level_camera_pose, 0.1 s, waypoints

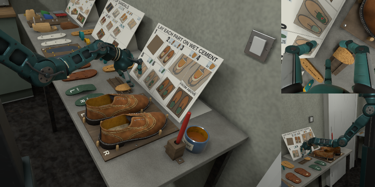R 8 563 904, 40 88 24, -76 47 -46, 72, tips 0 -44 153, 38 22 153, -38 22 153. Base. Camera 1521, 5 59 81, 100 -9 0
R502641476540588524424547454072t500500500i500500500m500500500 B500500500

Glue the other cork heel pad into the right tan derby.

R502644476540588524424547455071t500499500m501500500
